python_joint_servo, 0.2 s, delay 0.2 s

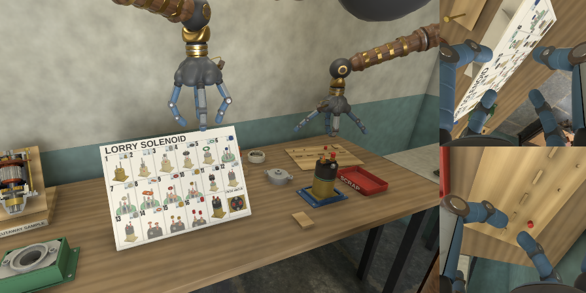R joints 47 84 -114 104 -102 69 -93, 635 -231 122, -1 0 -100, 89 -46 -1, 25, tips 0 -22 163, 146 0 158, 0 22 163, -146 0 157. L joints 78 98 -99 129 -90 78 -49, 505 384 319, 0 0 -100, -17 -99 0, 83, tips 0 51 179, 52 0 179, 0 -51 178, -52 0 179. Torso joints 455. Base. Camera -191 553 569, 86 -28 -43, -32 -95 -3
right.servo_j([0.829, 1.459, -1.990, 1.808, -1.782, 1.196, -1.619])
right.gripper.move(0.025)
right.move_thumb(0.000, -0.022, 0.163)
right.move_index(0.146, 0.000, 0.158)
right.move_middle(0.000, 0.022, 0.163)
right.move_ring(-0.146, 0.000, 0.157)
left.servo_j([1.369, 1.706, -1.724, 2.259, -1.567, 1.366, -0.859])
left.gripper.move(0.083)
left.move_thumb(0.000, 0.051, 0.179)
left.move_index(0.052, 0.000, 0.179)
left.move_middle(0.000, -0.051, 0.178)
left.move_ring(-0.052, 0.000, 0.179)
torso.move(0.455)
base.move(0.000, 0.000, 0.000)

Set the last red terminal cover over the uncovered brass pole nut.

right.servo_j([0.801, 1.395, -2.004, 1.557, -1.761, 1.142, -1.689])
right.move_index(0.146, 0.000, 0.157)
left.move_index(0.051, 0.000, 0.179)
